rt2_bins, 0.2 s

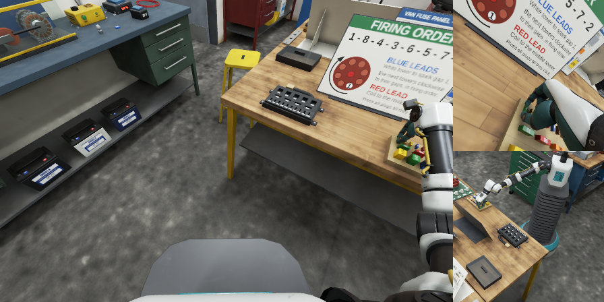R 509 -648 37, 0 0 -100, 81 -59 0, 5, tips 15 33 124, 16 62 125, 6 44 67, -10 40 59, -21 40 54. Base. Camera 101 -7 531, 59 0 -81, -1 -100 0

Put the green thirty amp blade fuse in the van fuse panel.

0 128 128 131 128 128 128 255 128 128 128 128 128 128 128 128 127 128 128 127 128 128 127 128 128 128
